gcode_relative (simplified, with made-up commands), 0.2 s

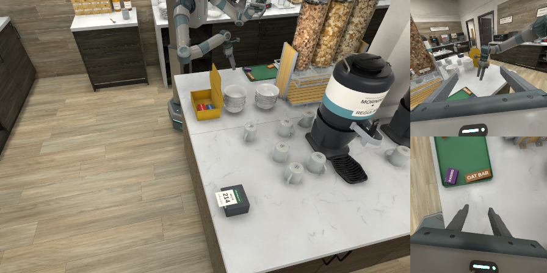R 539 -272 105, 31 12 -94, 35 -94 0, 59. L 525 100 377, 0 -98 -18, -100 0 3, 128. Base. Camera 1125 -2006 1110, -31 64 -70, 90 44 0

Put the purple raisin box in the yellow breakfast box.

T1 G91 G1 X23.8 Y47.8 Z-11.4 A0.2 B-0.1 C-1.7 S56.3
T2 G91 G1 X0.1 Y0.5 Z-0.1
